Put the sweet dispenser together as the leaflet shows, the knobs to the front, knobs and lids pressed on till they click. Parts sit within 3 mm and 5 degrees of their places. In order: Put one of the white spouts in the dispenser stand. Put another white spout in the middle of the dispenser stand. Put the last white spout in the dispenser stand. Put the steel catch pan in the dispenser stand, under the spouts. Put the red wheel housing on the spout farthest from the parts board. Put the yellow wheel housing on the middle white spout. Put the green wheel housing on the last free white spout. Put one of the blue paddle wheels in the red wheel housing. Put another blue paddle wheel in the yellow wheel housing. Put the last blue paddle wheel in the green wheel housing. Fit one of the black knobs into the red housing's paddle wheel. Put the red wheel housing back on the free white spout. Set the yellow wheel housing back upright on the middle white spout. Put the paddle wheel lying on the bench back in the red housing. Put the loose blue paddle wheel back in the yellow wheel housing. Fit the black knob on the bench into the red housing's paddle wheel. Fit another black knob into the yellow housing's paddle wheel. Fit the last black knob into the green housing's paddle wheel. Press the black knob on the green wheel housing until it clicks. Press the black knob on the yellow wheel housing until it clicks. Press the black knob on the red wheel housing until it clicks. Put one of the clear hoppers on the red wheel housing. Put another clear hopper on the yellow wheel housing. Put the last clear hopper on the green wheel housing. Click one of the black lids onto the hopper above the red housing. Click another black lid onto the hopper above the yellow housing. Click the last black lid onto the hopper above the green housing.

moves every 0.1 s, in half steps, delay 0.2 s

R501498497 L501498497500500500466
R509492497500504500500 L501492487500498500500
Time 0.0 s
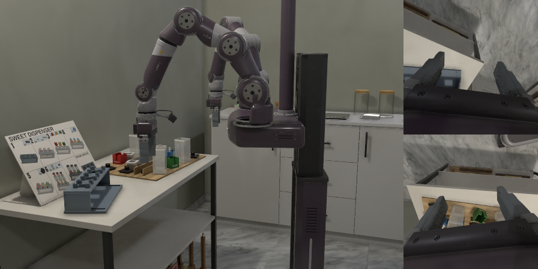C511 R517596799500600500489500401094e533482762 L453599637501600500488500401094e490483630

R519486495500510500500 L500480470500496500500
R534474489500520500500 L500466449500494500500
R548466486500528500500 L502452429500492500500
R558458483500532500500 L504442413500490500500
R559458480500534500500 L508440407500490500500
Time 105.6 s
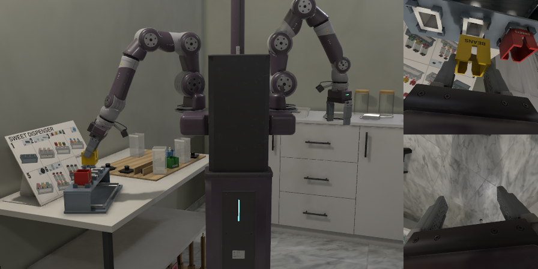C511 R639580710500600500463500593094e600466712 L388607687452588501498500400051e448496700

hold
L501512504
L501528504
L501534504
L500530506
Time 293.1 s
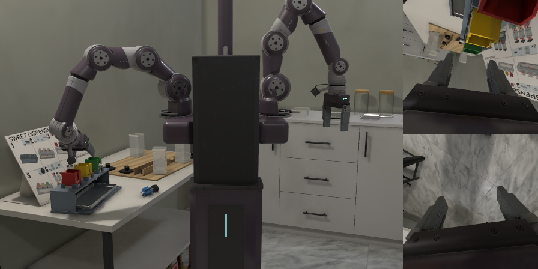C511 R626580674500600500463500593094e587465677 L385605686512557581401504512063e410512652

hold
L503498503
hold
hold
hold
L514494509493486496460
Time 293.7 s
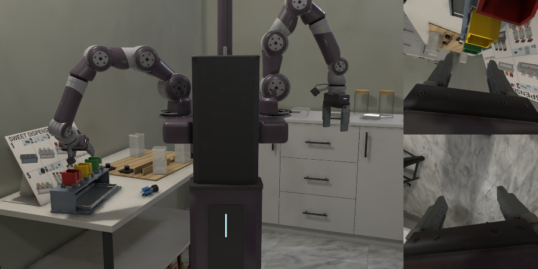C511 R626580674500600500463500593094e587465677 L385605686512557581401504512063e410512652

L525490515488472490460
L532492517485466487469
L531498515485468487500
L528502515485468487500
L525504512485468487500
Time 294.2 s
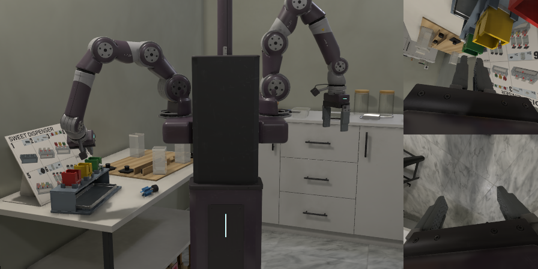C511 R626580674500600500463500593094e587465677 L390604689500564576401512489015e416503655

L524506511485468487500
L522508512485468487500
L524508511485468487500
L522508509485468487500
L521510508485468487500
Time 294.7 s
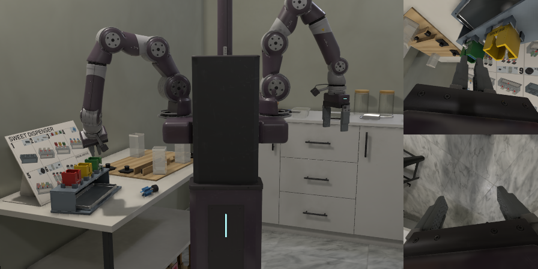C511 R626580674500600500463500593094e587465677 L396606691487575565411520459015e421495660

L521510508485468487500
L521510508486468485500
Re500498500 L521510508485468487500e523488536
L520512506485466487500e521490538
L521512508485466487500e521492538
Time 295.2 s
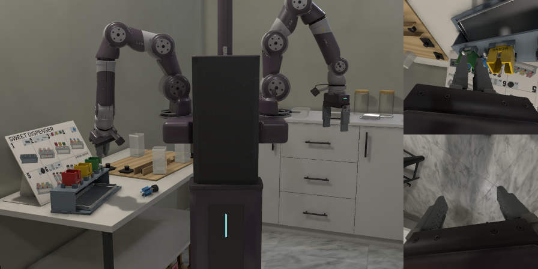C511 R626580674500600500463500593094e587465677 L402609693480585549430522432015e426491668

Re494502500 L521510508485468487500e521494538
L520510506485468487500
L520510506485468487500
L520512506485468487500
L520512506486468485500
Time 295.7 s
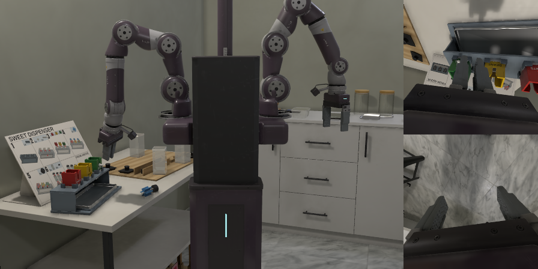C511 R626580674500600500463500593094e587466677 L407612694478593530457518412015e432490678

L520512506488468487500
L521512505486468488500
L521512505485468487500
L522512506485468487500
L522514506485468487500
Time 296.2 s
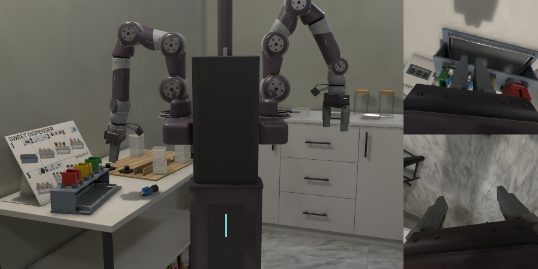C511 R626580674500600500463500593094e587466677 L412615695484598511487509401015e436491687

L522512506486468485500
L522512506486468485500
L522514506485468487500
L522516506485468487500e491516528
L522514506486468485500e481514529
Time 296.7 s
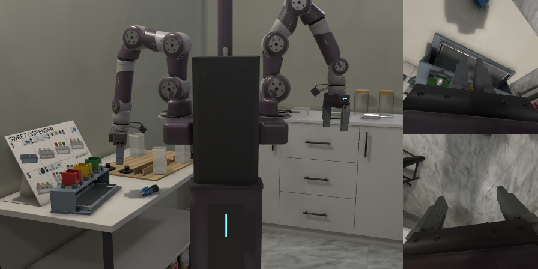C511 R626580674500600500463500593094e587466677 L418619697495600494517495402015e440495693

L522516506486468485500
L524516508486468488500
L524514508486468488500
L527516508486466485500
L527518508486468485500
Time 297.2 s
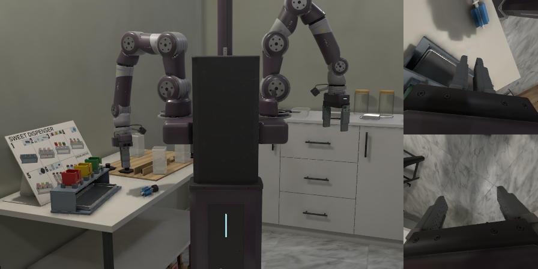C511 R626580675500600500463500593094e587465677 L424623698511598481544478413015e436500700

L527518508486468485500
L525520509486468488500
L525522509486468488500
L528524509486468485500
L527528511488468487500
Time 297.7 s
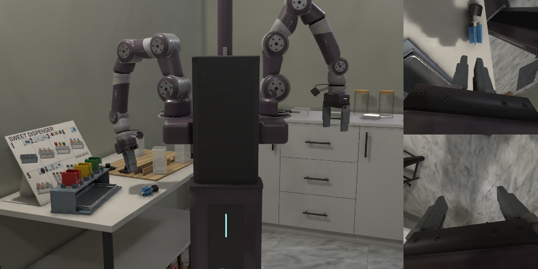C511 R626580675500600500463500593094e587465677 L431629700529592474564461433015e430508706

L525532512489470488500
L522536509492478491500
L517536506495486494500
L508522503
L503506500500498500500
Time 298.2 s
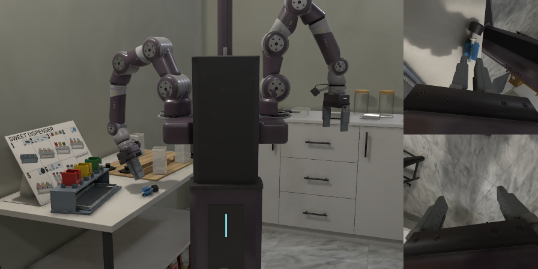C511 R626580675500600500463500593094e587465677 L437638703544586474572449454015e425520710

hold
hold
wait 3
L499500499
hold
L500498500
